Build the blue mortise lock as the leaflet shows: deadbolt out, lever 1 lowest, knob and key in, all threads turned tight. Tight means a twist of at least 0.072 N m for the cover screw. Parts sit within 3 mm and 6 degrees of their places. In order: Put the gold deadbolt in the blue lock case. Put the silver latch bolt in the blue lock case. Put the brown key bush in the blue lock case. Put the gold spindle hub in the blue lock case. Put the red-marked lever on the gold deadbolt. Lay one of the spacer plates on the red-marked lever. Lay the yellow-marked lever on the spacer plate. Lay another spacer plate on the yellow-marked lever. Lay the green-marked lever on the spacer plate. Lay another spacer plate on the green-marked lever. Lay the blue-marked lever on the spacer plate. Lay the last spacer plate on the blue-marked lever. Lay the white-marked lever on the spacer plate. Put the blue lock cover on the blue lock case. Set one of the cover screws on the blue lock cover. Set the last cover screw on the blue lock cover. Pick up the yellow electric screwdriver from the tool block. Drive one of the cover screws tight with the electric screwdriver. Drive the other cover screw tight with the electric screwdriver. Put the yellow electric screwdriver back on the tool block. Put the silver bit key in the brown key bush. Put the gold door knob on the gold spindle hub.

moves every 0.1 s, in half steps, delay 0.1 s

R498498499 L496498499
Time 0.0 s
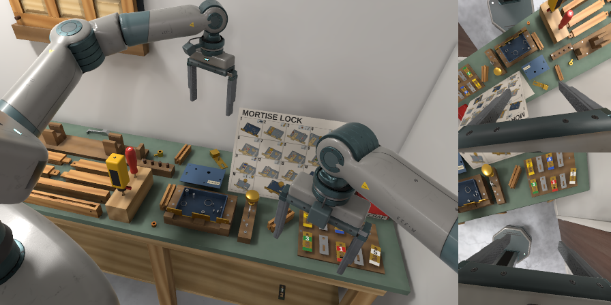C539 R547637338500600500582500443128e592582267 L492625457500600500417500556128e412571432

B504502504
B514505515
B526510528
R496500509 B532512534
B529511530
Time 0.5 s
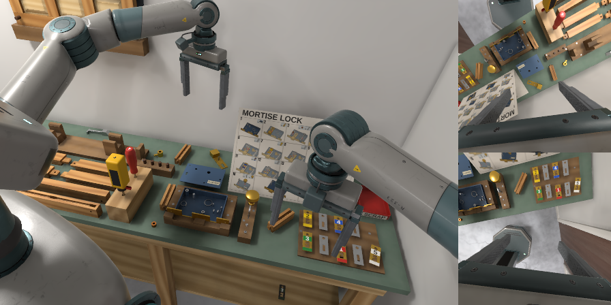C539 R546637355500600500586501449128e595582288 L482625470500600500414500551128e404571439

B518507519
hold
hold
hold
hold
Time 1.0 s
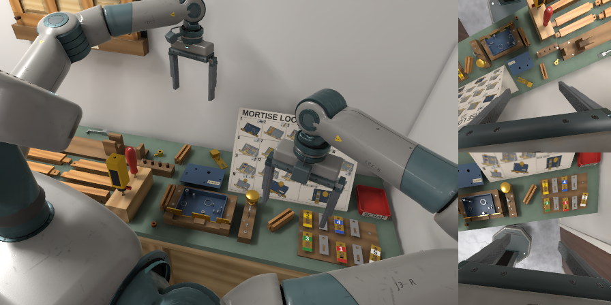C539 R544636362500600501588500452128e596582297 L477623475500600501412500548128e399570443

hold
hold
hold
hold
hold
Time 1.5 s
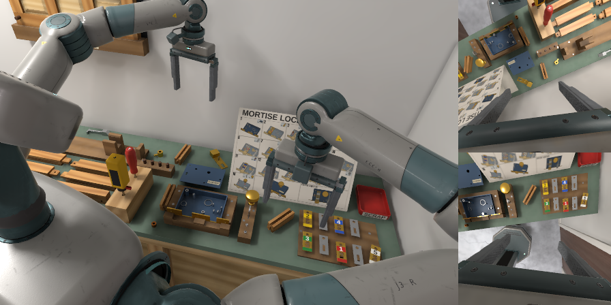C539 R544637364500600500588500452128e596582298 L477625477500600500412500548128e400571443

hold
hold
hold
hold
hold
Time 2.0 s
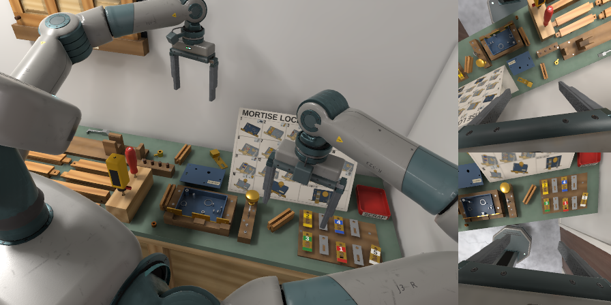C539 R544637364500600500588500452128e596582298 L477625477500600500412500548128e400571443

hold
hold
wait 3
L497498497
L495496496
hold
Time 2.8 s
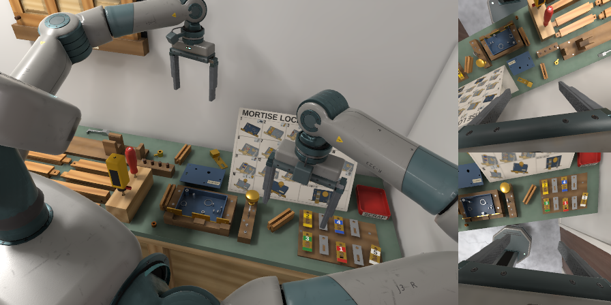C539 R544637364500600500588500452128e596582298 L477625477500600500412500548128e400571443

hold
hold
L498508499500496500500
L502522501500490500500
L510548502500480500500
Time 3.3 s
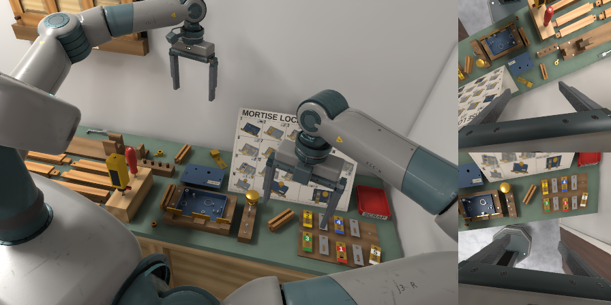C539 R544637363500600500588500452128e596582298 L477626477500600500411500546128e400571443

L516572504500470500460
L521592506500460500460
L523602507501456498467
L525608507501452498500
L525610507501452498500
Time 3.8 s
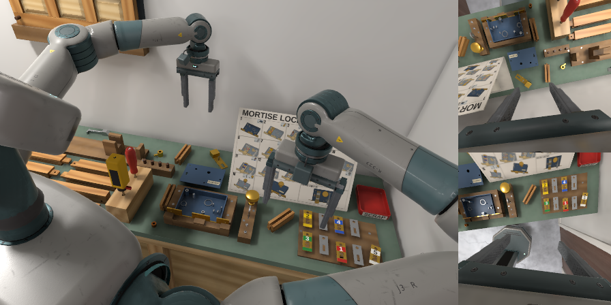C539 R544637364500600500588500452128e596582298 L482644478500600500402500521078e403580445

L525612507500452500500
L525612507500452500500e537558503
L525612507500452500500e540554500
L526610510501452498500e539560500
L527610508501452498500e544562497
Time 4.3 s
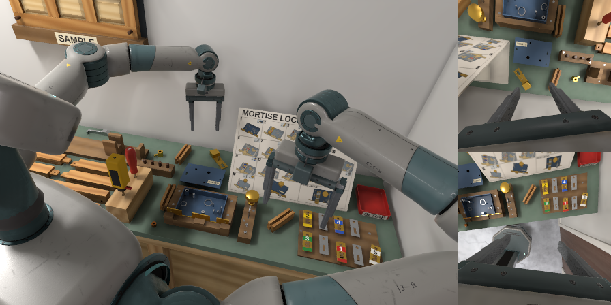C539 R544637364500600500588500452128e596582298 L487667480500600499401499487078e409591446

L524610509501452498500e546566496
L523606507503454499500e547564494
L521596508503458499500e543562493
L518574505503468499500
L509550504501478498500
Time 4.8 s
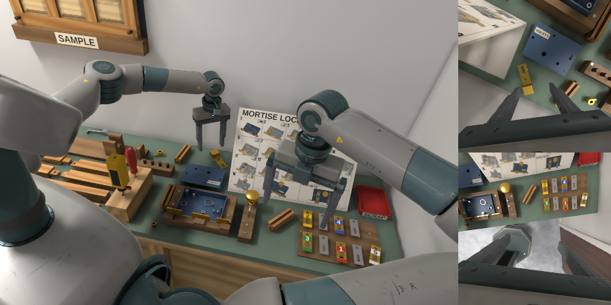C539 R544637364500600500588500452128e596582298 L492688482500600500410500457078e417603445

L504526500500488500500
L500512500500494500500
hold
hold
hold
hold
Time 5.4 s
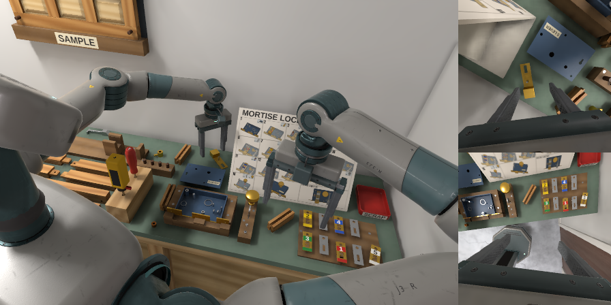C539 R544637363500600500588500452128e596582298 L493692482500600500412500452078e419606445

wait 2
L498506499
L498514499
L498526499
L498532499
L499532497
L497526497
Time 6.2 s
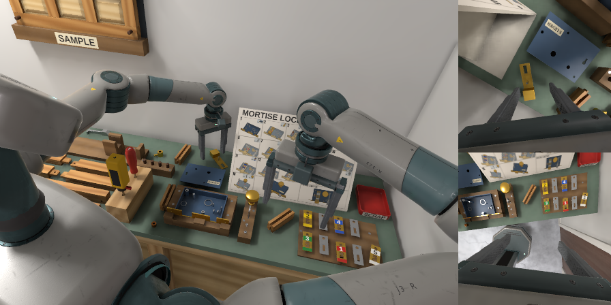C539 R544637363500600500588500452128e596582298 L494697482500600500412500452078e420609445

L497514497
hold
hold
L498500499501498498460
L498500499501498498460
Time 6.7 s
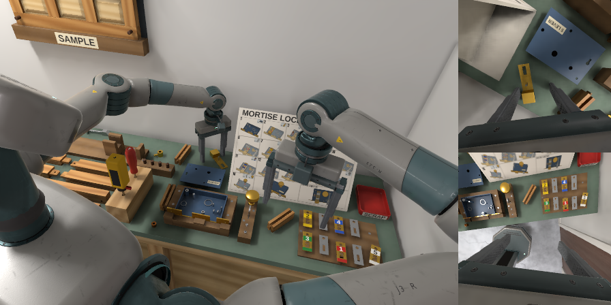C539 R544637363500600500588500452128e596582298 L494699482500600500413500452068e420610444

L498498499500500500460
L496498499500500500485
hold
hold
hold
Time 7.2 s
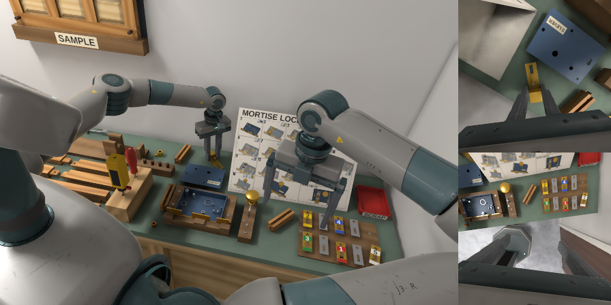C539 R544637363500600500588500452128e596582298 L494699482500600500413500451031e419610444

hold
L496486499
L496470499
L498438499
L498412495500498500500
L494406483500486500500
L489420466500472500500
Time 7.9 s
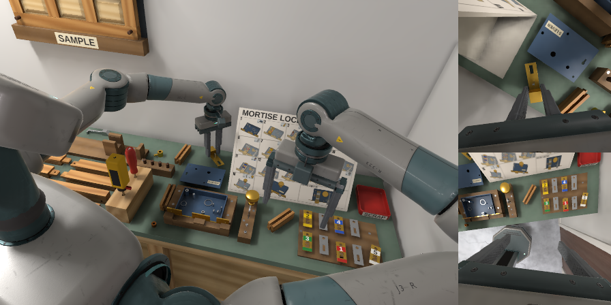C539 R544637364500600500588500452128e596582298 L494690482500600500413500451031e417603445

L487448455500460500500
L485472449500454500500
L484490447497452501500
L485496445498450499500
L485498443498450499500
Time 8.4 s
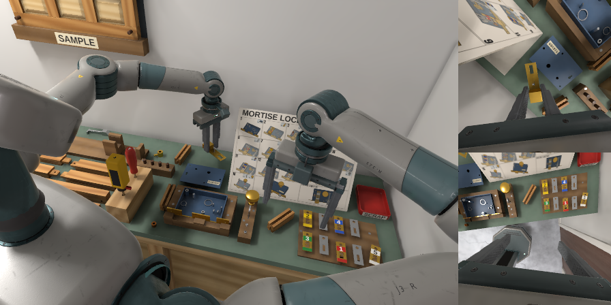C539 R544637364500600500588500452128e596582298 L492682473500600500431500428031e411597447

L485496443500450500500
L485496443500450500500
L485496445500450500500
L485498445498450499500
L485498445498452499500e491484501
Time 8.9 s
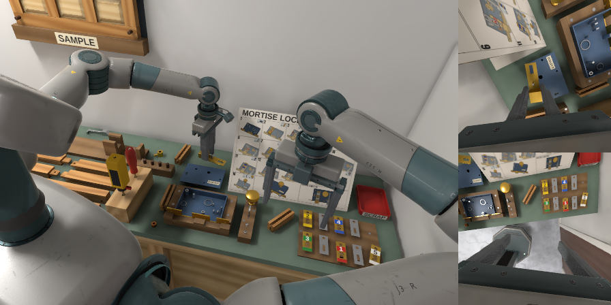C539 R544637363500600500588500452128e596582298 L489682462500600501460501408031e406594447

L485496445500452500500
L487496444500450500500
L485496443500450500500
L485498445497450501500
L485496445498450499500
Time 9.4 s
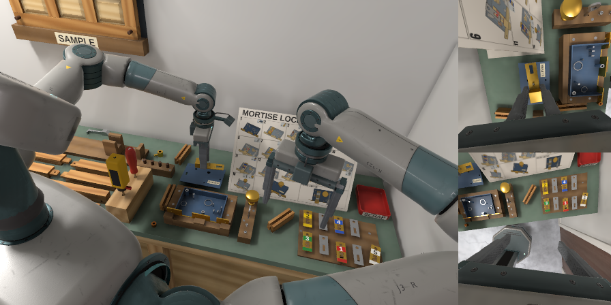C539 R544637363500600500588500452128e596582298 L487682451500600501494501400031e404590447

L486496446500450500500
L487496444500450500500
L487496444500452500500
L485498443500452500500
L485498445500450500500
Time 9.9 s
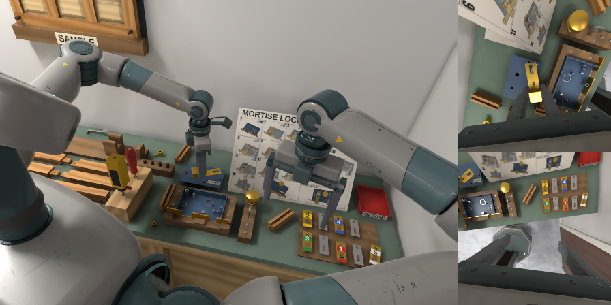C539 R544637363500600500588500452128e596582298 L484682440500600501529500404031e403588447

L485498445500450500500e503486497
L485496445498450499500e506484496
L485496445498450499500
L485496445497450501500
L485498445499450502500
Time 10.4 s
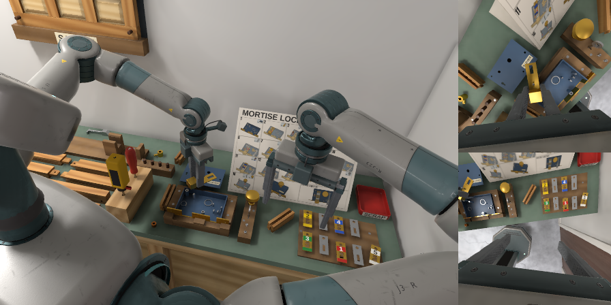C539 R544637363500600500588500452128e596582298 L482682428500600500561500421031e404585446

L485498445499450502500
L486496446500450500500
L485496445500452500500
L485496445500452500500
L485498445500452500500
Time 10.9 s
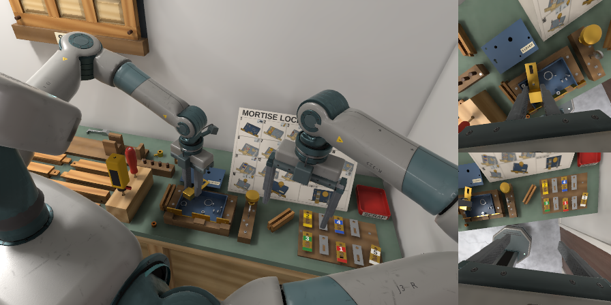C539 R544637364500600500588500452128e596582298 L479682417500600500584500446031e406583446

L486498448500452500500
L487498450498456499500
L489502462498466499500e512494496
L493508474498478499500e511500498
L494508487
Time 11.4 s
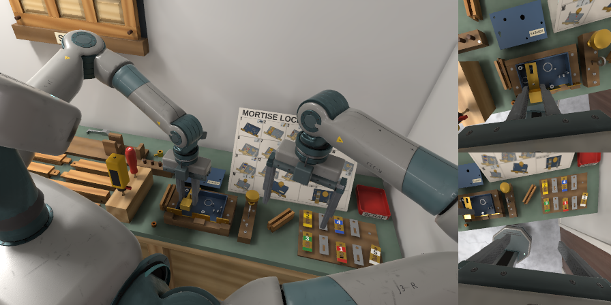C539 R544637363500600500588500452128e596582298 L477682408500600500597500474031e408581445

hold
hold
hold
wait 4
L498504499502498501500
L500510500
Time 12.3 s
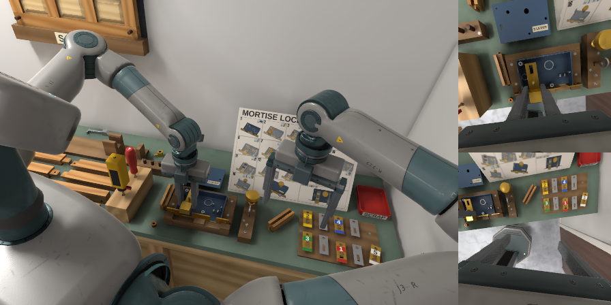C539 R544637363500600500588500452128e596582298 L477683407500600500597500477031e409582445

L501512498
L499510497
L498506499
hold
hold
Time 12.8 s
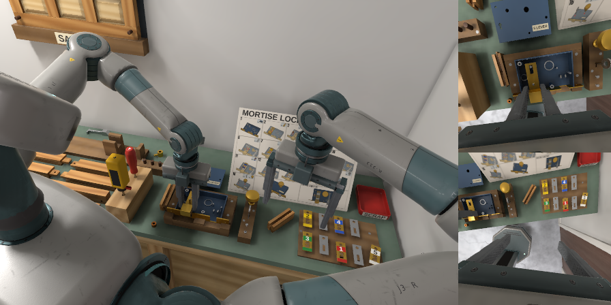C539 R544637363500600500588500452128e596582298 L477685407500600500597500478031e410583445

hold
L498496499
L498492499
L498490499
L496490499
L496492499
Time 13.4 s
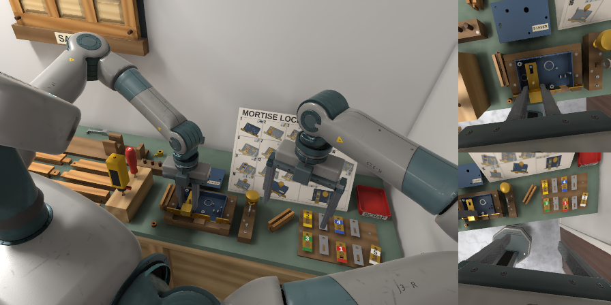C539 R544637364500600500588500452128e596582298 L477685407500600500598501478031e410582445

hold
hold
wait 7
L496500499
L496504499500502500500
L496506499
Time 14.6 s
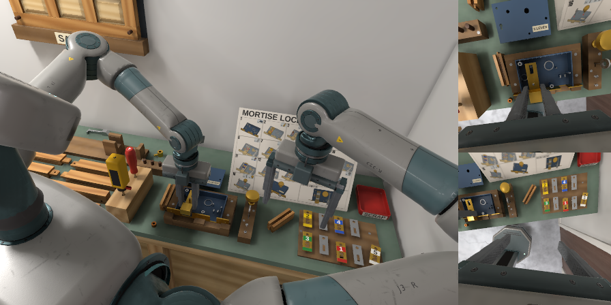C539 R544637363500600500588500452128e596582298 L477684407500600500597500478031e410582445

L498506499
L498504499
L498502499
hold
hold
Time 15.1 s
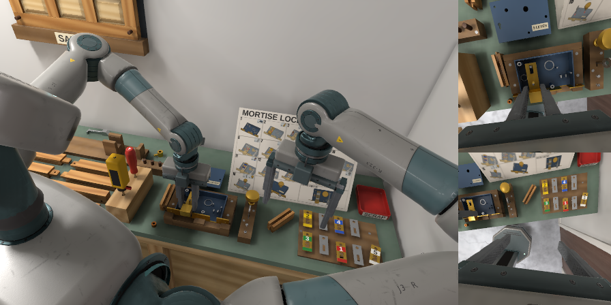C539 R544637363500600500588500452128e596582298 L477686407499600500597501477031e410583445

hold
L498504499
L498512499
L498518499
L496522499
L496520499
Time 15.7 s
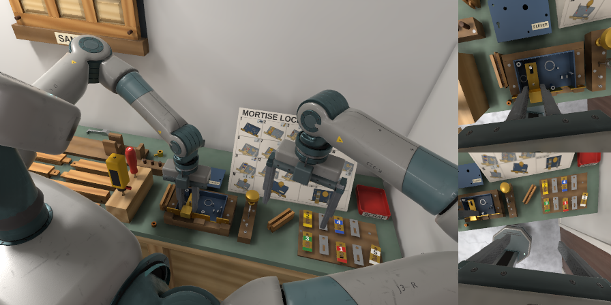C539 R544637363500600500588500452128e596582298 L477689407499600500597501477031e411586445

L496514499
L498506499
hold
hold
L498498499
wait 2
L498498499500500500510
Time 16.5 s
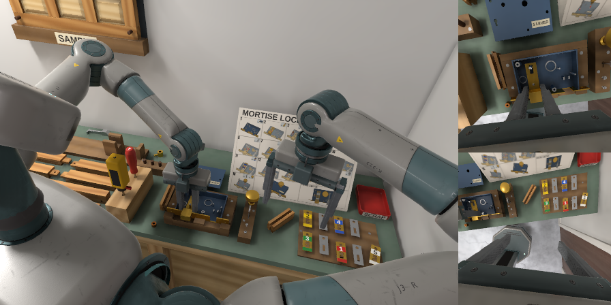C539 R544637363500600500588500452128e596582298 L477691407499600500597501477031e411587445

L498498499500500500503
hold
hold
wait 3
L496490499
L496480499
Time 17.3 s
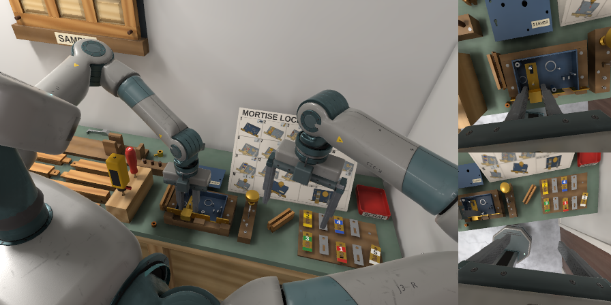C539 R544637363500600500588500452128e596582298 L477691407499600500597501477034e411587445

L496468499
L498456499
L497440501e488458493
L492426505499502502500
L473426532501512503500
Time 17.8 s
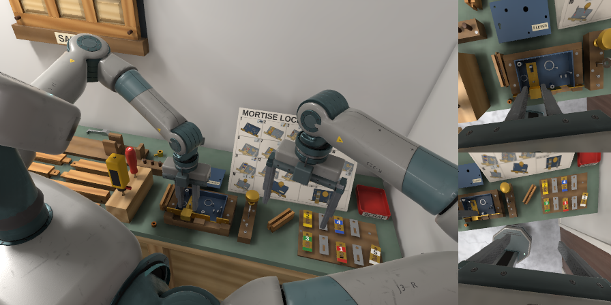C539 R544637363500600500588500452128e596582298 L477683407500600500597501477034e409580444

L451440563500522504500
L430464593502530505500
L420484609502536505500
L414494615504538506500e398506508
L414498615504540506500e402508504
